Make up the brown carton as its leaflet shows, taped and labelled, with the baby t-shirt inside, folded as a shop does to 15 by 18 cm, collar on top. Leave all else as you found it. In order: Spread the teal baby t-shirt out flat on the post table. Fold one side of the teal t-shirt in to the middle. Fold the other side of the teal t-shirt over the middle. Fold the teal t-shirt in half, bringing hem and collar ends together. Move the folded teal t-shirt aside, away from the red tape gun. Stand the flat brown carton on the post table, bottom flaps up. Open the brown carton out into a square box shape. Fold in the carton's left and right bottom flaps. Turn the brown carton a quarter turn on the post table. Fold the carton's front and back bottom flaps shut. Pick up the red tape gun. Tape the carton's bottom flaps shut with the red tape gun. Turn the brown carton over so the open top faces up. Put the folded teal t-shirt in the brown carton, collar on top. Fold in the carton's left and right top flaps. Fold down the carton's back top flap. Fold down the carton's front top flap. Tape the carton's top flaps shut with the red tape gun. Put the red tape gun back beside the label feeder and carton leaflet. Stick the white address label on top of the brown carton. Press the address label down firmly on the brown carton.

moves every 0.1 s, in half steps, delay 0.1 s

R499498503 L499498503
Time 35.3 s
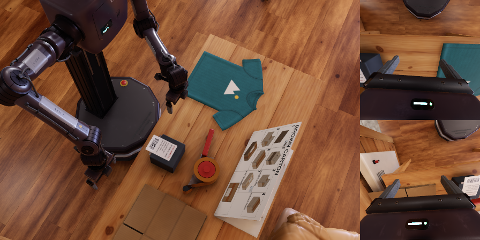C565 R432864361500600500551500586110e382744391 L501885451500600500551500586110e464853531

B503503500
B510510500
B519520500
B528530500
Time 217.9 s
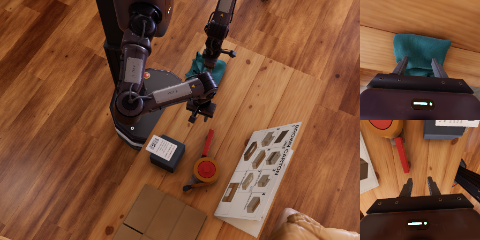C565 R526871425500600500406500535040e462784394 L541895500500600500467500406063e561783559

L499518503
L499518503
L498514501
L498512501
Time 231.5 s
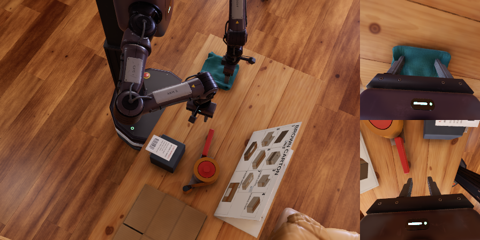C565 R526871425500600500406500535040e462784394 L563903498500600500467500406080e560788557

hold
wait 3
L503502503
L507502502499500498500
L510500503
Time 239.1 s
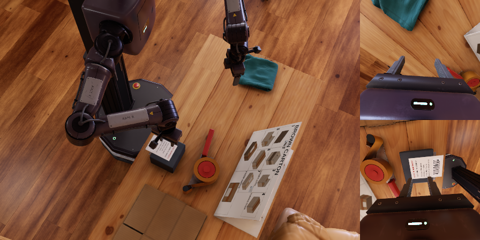C565 R483871392500600501412500548040e411783369 L554863464500600499519499402080e539768530

B464447462
B465449463
B468453466
B471458470
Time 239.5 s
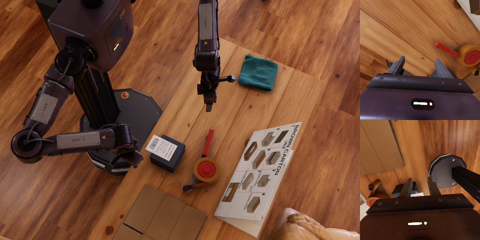C565 R447871371500600501419500558040e374784356 L526863434500600499507499400080e520768502

B476465474
B481472479
B487480486
B493489493
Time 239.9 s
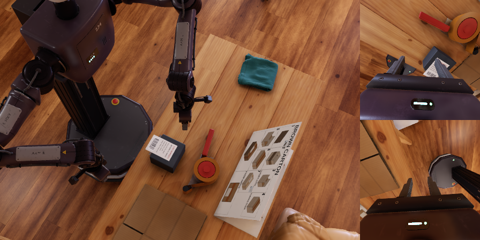C565 R423871360500600501423500564040e353784351 L506863418500600499500499400080e507768488

hold
hold
hold
hold
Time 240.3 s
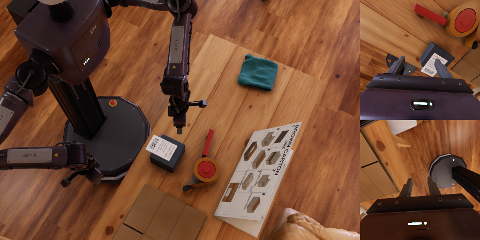C565 R422871359500600500424500564040e351784351 L505863416500600499499499400080e506768487

hold
hold
hold
hold
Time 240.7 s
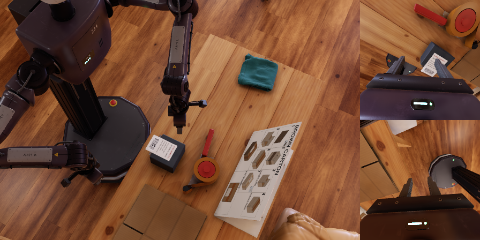C565 R421871359500600501424500565040e351784351 L504863416500600499499499400080e506768487

hold
hold
R501498502500500500503
R504500501500500500504 L498498505497502499497
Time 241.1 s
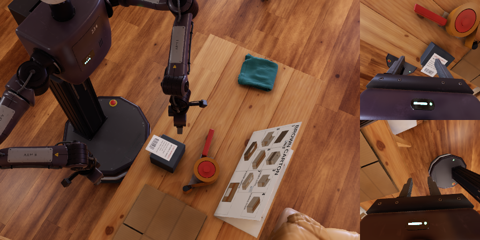C565 R421871359500600500424500564040e351784351 L505863416500600499499499400080e506768487

R513500500500498500500 L501498508495504498500
R521502499 L504498511495506498500
R529502498500498500500 L505498515494508496500
R533502497500496500504 L508498516492510494500
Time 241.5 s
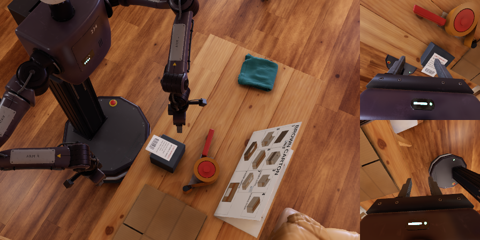C565 R425871358500600501423499564044e356785349 L505863417502600496496496400077e507767491

R537504498 L506498517490512495500
R542504498497496499500 L507498521487514494496
R547506496497496499500 L508496523487514492500
R551506495500496500504e559508488 L509496526487516492500
